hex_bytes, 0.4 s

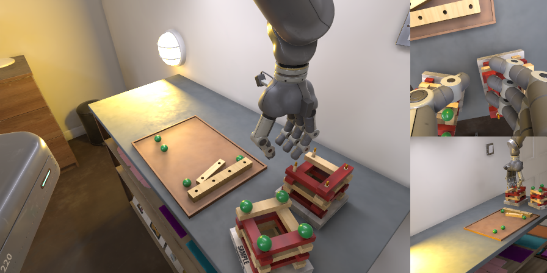R 154 364 429, 2 100 1, 93 -2 37, 25, tips 0 -25 176, 30 23 178, 0 23 178, -30 23 178. Base. Camera 531, -4 60 80, 100 6 0

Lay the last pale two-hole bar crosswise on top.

9DC65586081880723CD4C800800800800800800800800800800800800800800800
